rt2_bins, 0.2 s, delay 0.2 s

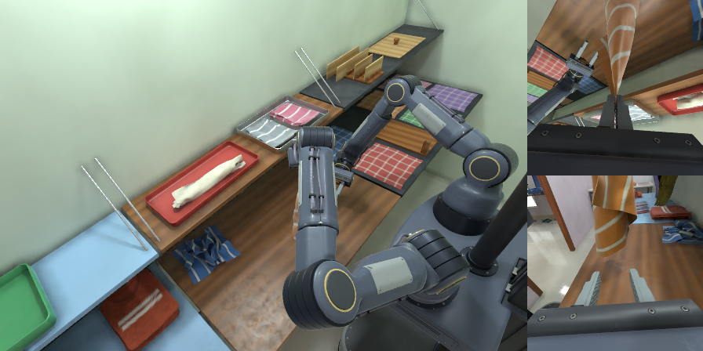R 465 -14 149, -17 92 -34, 98 18 0, 44. L 442 151 442, 42 -42 -81, 70 71 0, 2. Base. Camera 50 659 1013, 55 -48 -69, -72 -69 -10

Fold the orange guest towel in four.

0 128 128 128 128 128 128 152 128 128 128 128 128 128 255 128 128 128
